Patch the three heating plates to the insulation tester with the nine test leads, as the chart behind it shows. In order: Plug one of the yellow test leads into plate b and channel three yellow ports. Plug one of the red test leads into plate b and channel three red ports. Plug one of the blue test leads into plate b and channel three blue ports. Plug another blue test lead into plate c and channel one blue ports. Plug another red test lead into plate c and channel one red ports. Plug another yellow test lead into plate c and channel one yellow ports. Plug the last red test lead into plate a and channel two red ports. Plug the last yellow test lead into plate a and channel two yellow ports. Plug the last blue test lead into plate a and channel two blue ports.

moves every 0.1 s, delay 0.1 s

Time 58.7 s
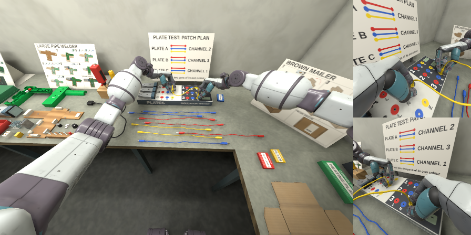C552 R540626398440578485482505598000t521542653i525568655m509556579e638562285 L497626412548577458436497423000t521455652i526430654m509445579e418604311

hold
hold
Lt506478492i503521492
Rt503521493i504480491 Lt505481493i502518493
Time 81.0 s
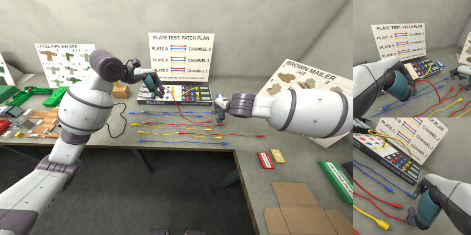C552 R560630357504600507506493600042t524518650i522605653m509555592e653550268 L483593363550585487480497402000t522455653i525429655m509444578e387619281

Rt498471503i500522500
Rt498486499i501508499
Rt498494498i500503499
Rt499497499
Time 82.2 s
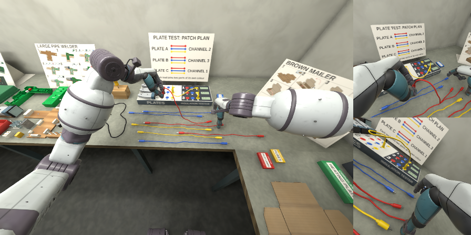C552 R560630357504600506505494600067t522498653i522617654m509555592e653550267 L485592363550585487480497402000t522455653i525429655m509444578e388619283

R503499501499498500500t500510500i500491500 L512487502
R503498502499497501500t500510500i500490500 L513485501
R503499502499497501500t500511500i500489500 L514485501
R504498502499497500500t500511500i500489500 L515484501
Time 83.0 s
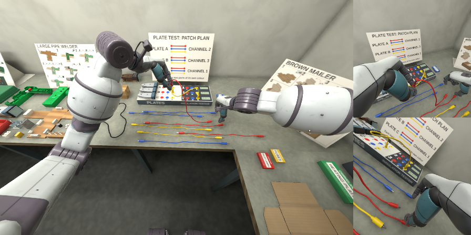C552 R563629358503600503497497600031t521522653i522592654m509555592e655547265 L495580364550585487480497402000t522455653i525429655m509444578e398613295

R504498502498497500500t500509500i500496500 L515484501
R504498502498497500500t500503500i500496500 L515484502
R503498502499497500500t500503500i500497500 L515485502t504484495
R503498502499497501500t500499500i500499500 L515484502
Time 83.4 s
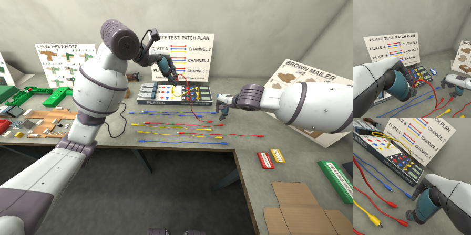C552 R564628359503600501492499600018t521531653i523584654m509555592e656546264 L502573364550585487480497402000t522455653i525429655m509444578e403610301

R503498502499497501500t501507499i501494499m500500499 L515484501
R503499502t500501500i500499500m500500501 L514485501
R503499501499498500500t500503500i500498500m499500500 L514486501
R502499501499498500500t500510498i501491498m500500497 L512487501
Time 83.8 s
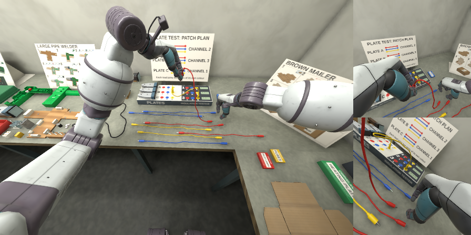C552 R565628359502600500489500599014t522534653i523581654m509554593e656546263 L507568365550586487480497402000t523455653i525429655m509444578e409606306

R502498502499498500500t500503500i500498500m499500500 L511488501
R502499501499498500500t500497501i500504501m500500501e500493501 L510490501
R502499501m500500502e500496500 L508491501
R501499501499498500500e501498499 L506492501
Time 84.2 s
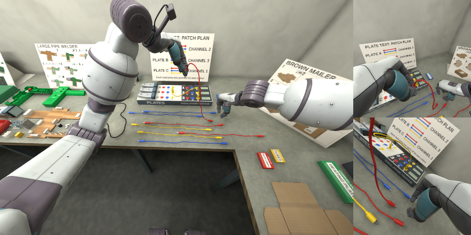C552 R566627360502600498486502599011t522536653i523581654m508554592e656544263 L512563365550585487480497402000t523455653i525429655m509444578e413603310

R501499501e501499499 L504495500
Ri499500500
L501499500
hold
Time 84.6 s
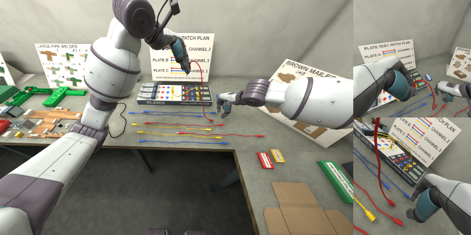C552 R567627360502600498485503599014t522534654i523583655m508554593e656544263 L513562365550586487480497402000t523455653i525429655m509444578e414602311

hold
hold
hold
hold
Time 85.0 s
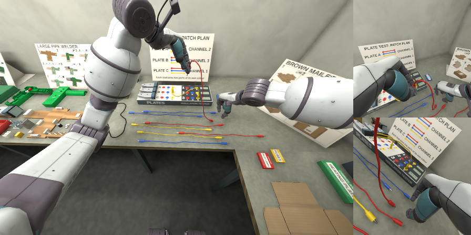C552 R567627360502600498485503599014t522533654i523582655m508554593e656544263 L513562365550585487480497402000t523455653i525429655m509444578e414602311

hold
L501500500
R498501499501500500500
R489506494503497498500 L500499500
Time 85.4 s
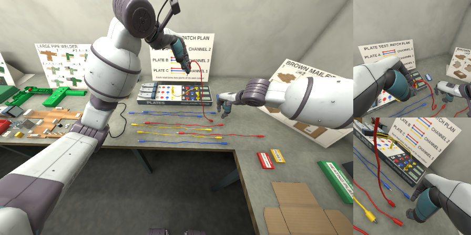C552 R566627360502600499484502599014t522533654i523582655m508554593e656544263 L513562365550585487480497402000t523455653i525429655m509444578e414602311

R480510489505494496500 L500497500
R474514487506492494500 L499496500
R474514487506493495500 L500496500
R477513490504496497500e491509513 L500497500
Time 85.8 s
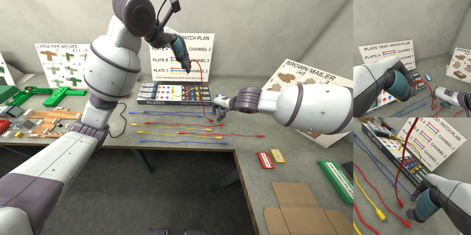C552 R558631356509599506476497597014t522533654i523582655m508554593e654548267 L513561365550585487480497402000t523455653i525429655m509444578e414602312

R483511494502498499500e492507511 L500497500
R491506498e495502507 L500498500
hold
hold
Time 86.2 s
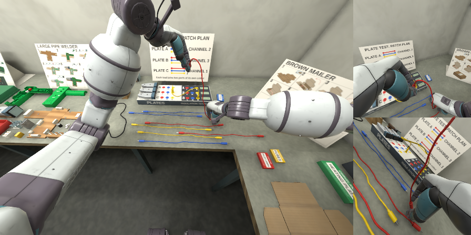C552 R553635355510599508474495596014t522533654i523582655m508554593e652550270 L513560365550585487480497402000t523455653i525429655m509444578e414601312

hold
hold
hold
hold
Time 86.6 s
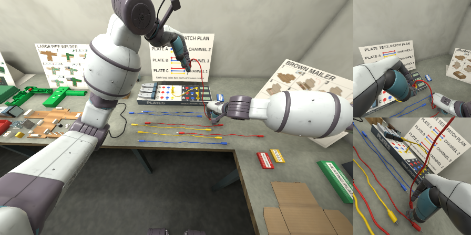C552 R553635355509599508474495596014t522533654i523582655m508554593e652550270 L513560365550585487480497402000t523455653i525429655m509444578e414601312

R499501501t500503500i500498500
R499501502t500506500i501495500
Rt500506500
Rt500506500i501495500
Rt499505500i500495500
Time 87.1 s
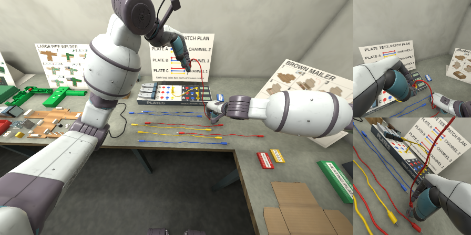C552 R553635355509599508474495596007t522539654i524578655m508554593e652550270 L513560365550585487480497402000t523455653i525429655m509444578e414601312

Rt499505499i500495500 L500500500
Rt500506500i500495500
Rt500503500i500495500
Rt501505498i501495498m500500499
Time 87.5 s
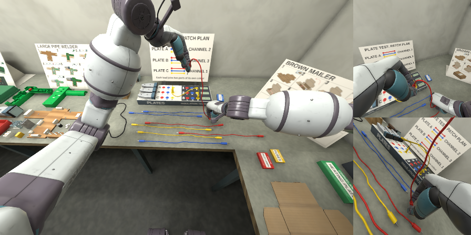C552 R553635355509599508474495596000t521544654i524573655m508554593e652550270 L513560365550585487480497402000t523455653i525429655m509444578e414601312

Rt502511496i502489496m500500496
Rt502517494i503485494
Rm500500496
Ri502485495m500500496
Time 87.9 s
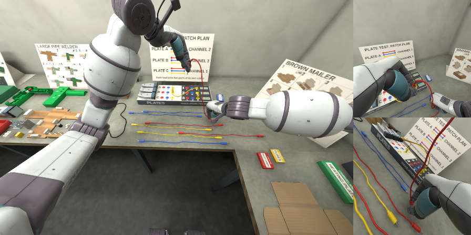C552 R553635355509599508474495596000t521545653i525571654m508555589e652550270 L513560365550585487480497402000t523455653i525429655m509444578e414601312

Rm500500496
Rt503516495m500500496
hold
Rm500500496
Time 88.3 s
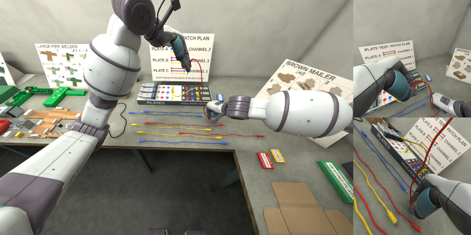C552 R553635355509599508474495596000t520545653i524571655m508555584e652550270 L513560365550585487480497402000t523455653i525429655m509444578e414601312

hold
Rm500500497
Rt504516495m500501497
R499493502499500501500 L496503504500501500500
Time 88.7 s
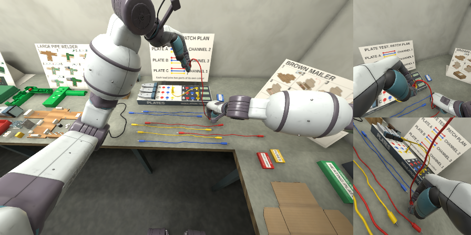C552 R553635355509599508474495596000t520545653i524571655m509555580e652550270 L513560365550585487480497402000t523455653i525429655m509444578e414601312

R497478505498501505500 L489511514499504499500
R495461509497501509500 L480519524499507498500
R494451511496501513500e507478492 L473525531499509497500
R493446513495501514500 L470527534499510497500
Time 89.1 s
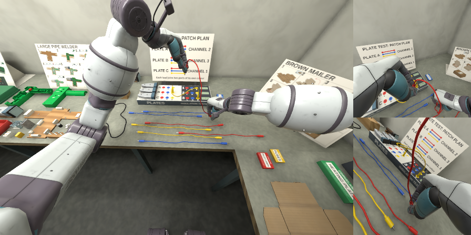C552 R551622358499600504475496597000t521545653i524571655m509556578e653545268 L507566373550584482472496404000t523455653i525429655m509444578e410603309

R493445514494502515500 L470528535499511496500
R490447518494502516500 L471527536500511496500
R484455525494502517500e495488508 L471529536500511496500
R477465533494501517500e488492519 L471528536499510497500
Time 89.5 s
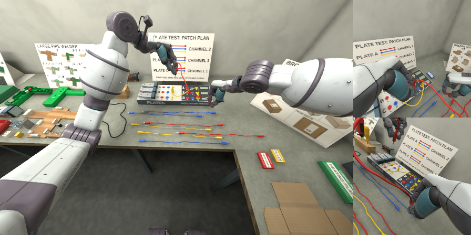C552 R547603363480598498478497598000t521545653i524571655m509556578e654538268 L497576385551582474459497409000t523455653i525429655m509444578e405605306

R471479540494501517500e482500527 L470528536499510497500
R468492544494502517500e478508532 L470529536499510497500
R467498546495502516500e474511534 L471528536500511497500
R467504544495502515500e473514533 L474529534500510497500
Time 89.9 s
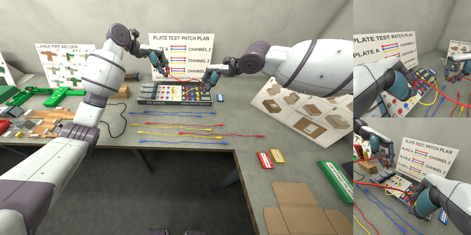C552 R535594379458590491480500598000t521545653i524571655m509556578e646539281 L485587400550579465445497416000t523455653i525429655m509444578e406602309

R469507542496502514500 L479527531500508497500
R475516536497502511500 L486530525500505499500
R485521526 L495527519500503500500
R494521515 L501520512
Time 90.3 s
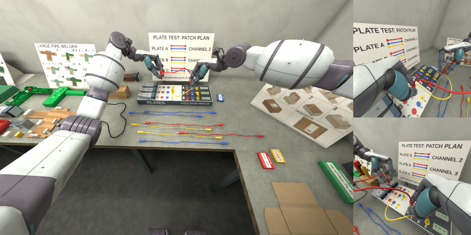C552 R523597395443581487481503598000t521545653i524571655m509556578e636546291 L478598411548577459436499423000t523455653i525429655m509444578e410597313

R499513505
R500504501 L501502501
hold
hold
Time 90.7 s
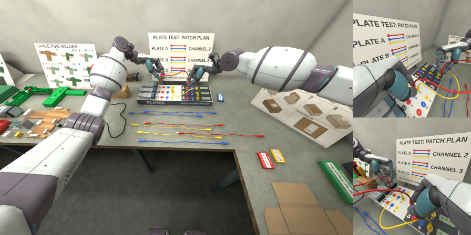C552 R522602398443581488482502598000t521545653i524571655m509556578e634548293 L479602414548577459436498423000t523455653i525429655m509444578e411597314

R500501500
L500500500
hold
R500501499 L499501499
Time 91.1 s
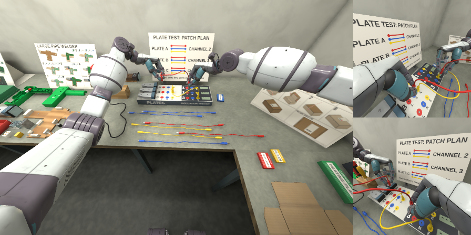C552 R522602398443581488482502598000t521545653i524571655m509556578e634548292 L479602414548578459436498423000t523455653i525429655m509444578e411597313

R500510499501500501500 L499510500
R500522499502500503500e501511497 L499521501
R501532500502500503500 L499530502
R501533500503500503500 L499531502
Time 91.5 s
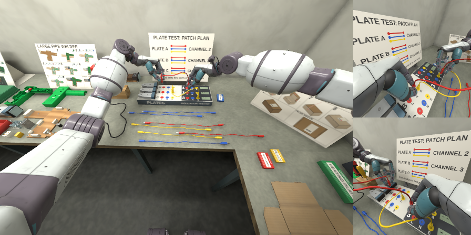C552 R522609398441580490482499598000t521545653i524571655m509556578e635552292 L478610414548578459436498423000t523455653i525429655m509444578e412599312

R500530499t503517495i503485495 L500528501
R500523499 L500523500
R500512500 L500512499
L500505499
